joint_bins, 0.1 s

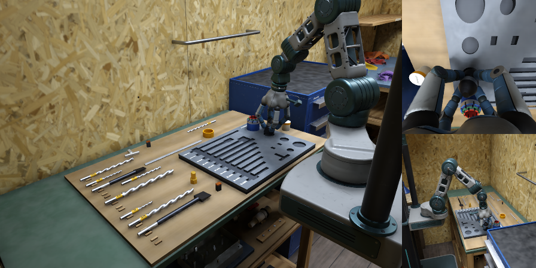R joints 62 -44 15 127 -4 32 -60, 463 -233 73, 12 2 -99, 71 70 10, 34, tips 0 -26 157, 27 0 157, 0 27 157, -26 0 157. Torso joints 579. Base. Camera -178 757 567, 67 -62 -42, -69 -73 -3

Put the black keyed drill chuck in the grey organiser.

126 127 128 128 132 128 128 30 128 128 128 128 128 128 128 128 128 128 128 128 128 128 128 128
